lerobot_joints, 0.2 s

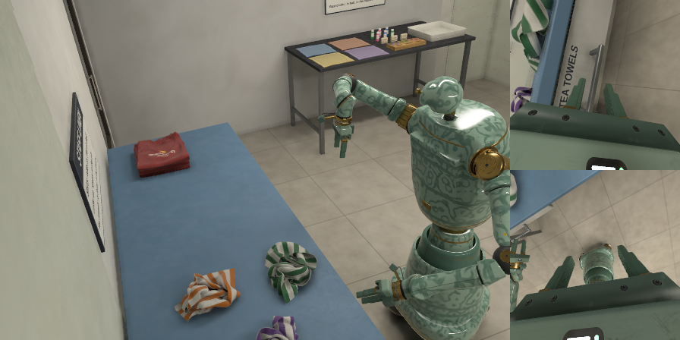R joints 136 44 -101 111 -106 114 -140, 458 -196 1087, 9 -2 -100, -23 -97 0, 80. L joints 45 52 -67 86 -149 0 -47, 597 244 724, 74 -51 -44, -50 0 -86, 35. Torso joints 249. Base. Camera 1226 1242 1986, -23 -83 -51, -94 32 -9
{"right_j1.pos": 136.2, "right_j2.pos": 44.5, "right_j3.pos": -100.7, "right_j4.pos": 111.2, "right_j5.pos": -105.6, "right_j6.pos": 114.5, "right_j7.pos": -139.7, "right_grip.pos": 73, "left_j1.pos": 45.0, "left_j2.pos": 52.1, "left_j3.pos": -67.4, "left_j4.pos": 85.7, "left_j5.pos": -149.0, "left_j6.pos": 0.0, "left_j7.pos": -47.2, "left_grip.pos": 32, "t1.pos": 248.5, "forward.pos": 0.0, "left.pos": 0.0, "turn_left.pos": 0.0}

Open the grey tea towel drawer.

{"right_j1.pos": 136.2, "right_j2.pos": 44.5, "right_j3.pos": -100.7, "right_j4.pos": 111.1, "right_j5.pos": -105.6, "right_j6.pos": 114.4, "right_j7.pos": -139.8, "right_grip.pos": 73, "left_j1.pos": 47.3, "left_j2.pos": 49.8, "left_j3.pos": -69.6, "left_j4.pos": 82.4, "left_j5.pos": -148.3, "left_j6.pos": -0.8, "left_j7.pos": -46.9, "left_grip.pos": 32, "t1.pos": 248.5, "forward.pos": -0.1, "left.pos": 0.3, "turn_left.pos": 0.0}
